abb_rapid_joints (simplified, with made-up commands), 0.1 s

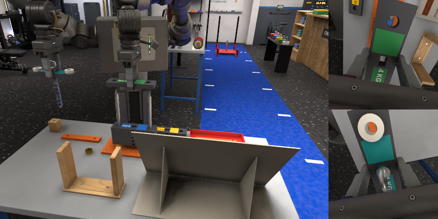R joints 147 44 -128 122 -75 35 90, 425 -337 327, 0 0 -100, 93 -36 0, 50. L joints 127 -11 -115 74 -69 43 64, 523 -50 305, 0 0 -100, 93 -36 0, 50. Torso joints 775. Base. Camera 1349 -107 591, -88 19 -44, 21 98 1
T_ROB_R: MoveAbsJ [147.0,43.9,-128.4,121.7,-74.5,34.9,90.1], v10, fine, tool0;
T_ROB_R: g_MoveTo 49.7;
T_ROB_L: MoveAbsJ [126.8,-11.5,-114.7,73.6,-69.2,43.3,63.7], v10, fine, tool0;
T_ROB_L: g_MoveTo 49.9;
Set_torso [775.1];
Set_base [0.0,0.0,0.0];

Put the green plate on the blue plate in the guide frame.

T_ROB_R: MoveAbsJ [147.8,44.0,-128.2,122.0,-74.8,35.5,90.3], v40, fine, tool0;
T_ROB_R: g_MoveTo 39.7;
T_ROB_L: MoveAbsJ [125.3,-10.6,-114.1,76.0,-68.1,40.6,65.8], v150, fine, tool0;
T_ROB_L: g_MoveTo 39.9;
Set_base [0.2,0.0,0.0];
